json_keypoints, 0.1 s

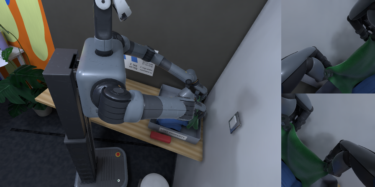R 682 45 174, 20 -10 -97, 92 -32 22, 2, tips 14 33 124, 24 49 124, 6 53 127, -13 47 121. L 758 189 181, 21 -8 -97, -82 54 -22, 2, tips 16 -35 124, 24 -53 126, 6 -54 126, -13 -50 122. Base. Camera 77 -541 954, 19 70 -69, 98 -14 14
{"right": {"points": [658.1, 57.0, 290.9, 671.8, 48.5, 171.5, 692.1, 41.5, 176.3], "thumb": [14.2, 32.6, 123.5], "index": [23.6, 49.1, 124.5], "middle": [5.6, 53.1, 126.8], "ring": [-12.6, 47.4, 121.1]}, "left": {"points": [733.1, 198.5, 298.0, 749.1, 194.7, 178.6, 767.1, 182.9, 183.4], "thumb": [15.9, -34.9, 123.7], "index": [24.0, -52.9, 125.6], "middle": [5.6, -53.8, 126.2], "ring": [-12.8, -49.7, 121.8]}, "base": [0.0, 0.0, 0.000]}

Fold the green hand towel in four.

{"right": {"points": [654.5, 58.8, 289.6, 669.2, 50.0, 170.5, 687.6, 43.6, 174.9], "thumb": [22.1, 74.0, 102.7], "index": [21.7, 25.3, 111.7], "middle": [5.6, 36.8, 118.1], "ring": [-13.1, 47.9, 120.9]}, "left": {"points": [728.9, 200.9, 296.5, 746.5, 195.8, 177.5, 762.8, 185.1, 182.1], "thumb": [22.3, -74.9, 102.8], "index": [22.0, -26.7, 112.4], "middle": [5.6, -38.4, 118.2], "ring": [-12.1, -47.6, 120.4]}, "base": [0.1, 0.0, 0.000]}
